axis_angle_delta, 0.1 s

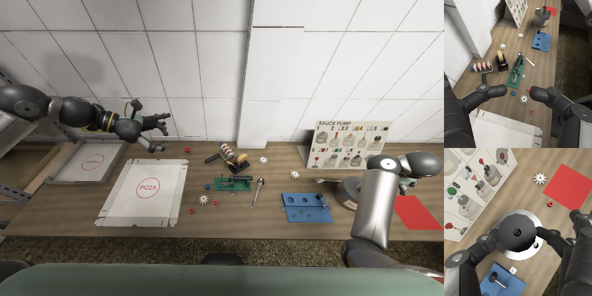R 461 -679 1101, 33 -46 -83, -79 -61 3, 49, tips 0 -35 145, 23 79 144, 0 32 146, -23 79 144. L 483 191 1289, 18 -79 -59, -98 -22 0, 29, tips 0 25 129, 23 -101 130, 0 -22 131, -23 -103 129. Base. Camera 132 1 1651, 65 1 -76, 1 -100 0

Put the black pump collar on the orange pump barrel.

right position: 0.3 0.0 -0.2; gripper: 3.4; thumb: 0.0 1.7 -0.4; index: 0.0 0.0 0.0; middle: 0.0 -2.4 -0.7; ring: 0.0 0.0 0.0
left position: 0.0 0.0 0.0; gripper: 3.0; thumb: 0.0 0.1 0.0; index: 0.0 -0.1 -0.1; middle: 0.0 0.0 0.0; ring: 0.0 0.1 0.1
base: 0.0 0.0 0.0
